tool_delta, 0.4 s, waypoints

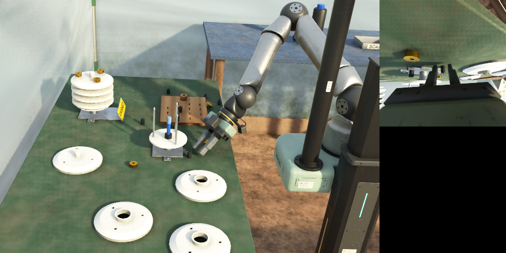R 80 751 1254, -61 69 -38, 53 0 -85, 25. Base. Camera 774, 3 47 88, 100 -6 0

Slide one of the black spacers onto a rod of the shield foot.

R481500529 B500500500
